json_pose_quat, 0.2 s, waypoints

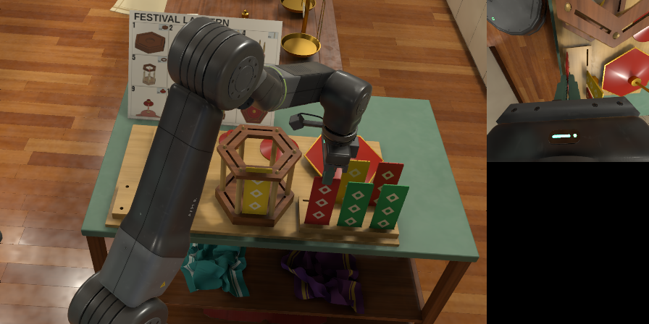R 575 -144 193, 0 0 -100, 89 46 0, 3. Base. Camera -237 -355 1039, 63 32 -71, 51 -86 6
{"arm": {"position": [0.575, -0.144, 0.193], "rotation": [0.001, -0.519, -0.855, 0.000], "gripper": 0.003}, "base": [0.000, 0.000, 0.000]}

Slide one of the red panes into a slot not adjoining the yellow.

{"arm": {"position": [0.575, -0.145, 0.227], "rotation": [0.002, -0.552, -0.834, 0.000], "gripper": 0.000}}
